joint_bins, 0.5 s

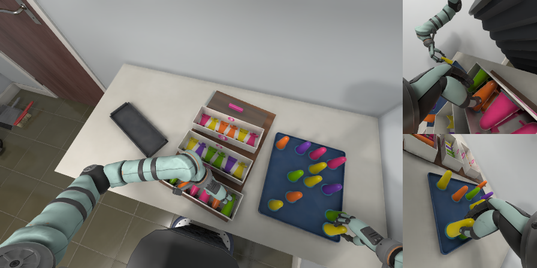R joints -14 48 21 116 99 -88 -5, 332 -415 104, -4 1 -100, 83 56 -2, 17, tips 13 25 104, 18 54 105, 3 55 105. L joints 39 29 -54 110 90 -76 -16, 318 -32 79, 1 -12 -99, 24 96 -11, 32, tips 11 -17 104, 17 -61 105, 3 -61 105. Torso joints 282. Base. Camera 237 -29 760, 39 17 -91, 31 -95 -5

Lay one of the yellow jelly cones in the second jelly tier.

192 165 68 120 165 109 212 8 128 128 128 128 128 128 128 128 128 130 112 133 151 92 136 128 102 128 128 128 128 128 128 128 128 128 127 128 128 128
